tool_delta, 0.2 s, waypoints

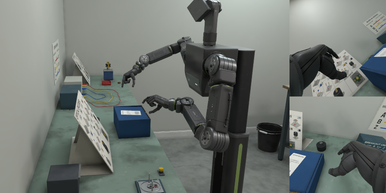R -98 439 1857, -2 84 -53, -100 1 4, 36, tips 13 7 104, 10 75 107, 6 37 62, -8 33 55, -18 33 50. L 22 456 1462, -80 59 15, 57 81 -12, 33, tips 13 -8 104, 13 -70 105, 6 -37 62, -8 -34 56, -18 -33 50. Base. Camera 655, 1 26 96, 100 -2 0

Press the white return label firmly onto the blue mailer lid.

R497502496500500500499t500501500i499500500m500500499r500500499l500500500 L471489496500496498499t500500500i500500500m500500500r500500500l500500500 B500500500
